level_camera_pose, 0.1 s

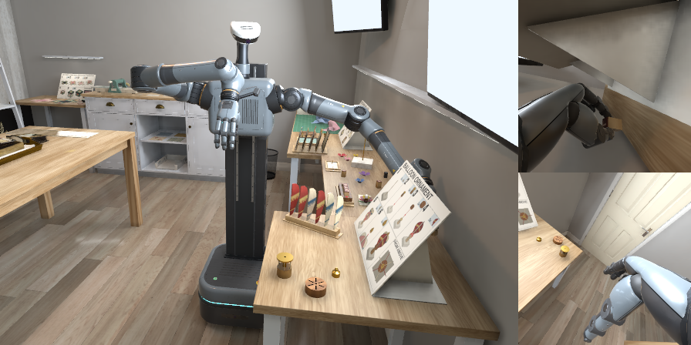R -87 309 1166, 0 100 0, -12 0 -99, 96, tips 17 -13 122, 29 106 123, 6 107 125, -18 107 121. L 596 559 1061, 39 78 -49, 56 23 80, 7, tips 15 -28 123, 24 -58 125, 6 -45 63, -13 -42 57. Base. Camera 632, 1 34 94, 100 -2 0
R478577542500600500488500401096t500500500i500500500m500500500r500500500 L649640515539578451556523580007t500500500i500500500m500500500r500500500 B500500500

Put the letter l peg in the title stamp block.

L651633524542569441560528575000t504487496i499513496r500499499
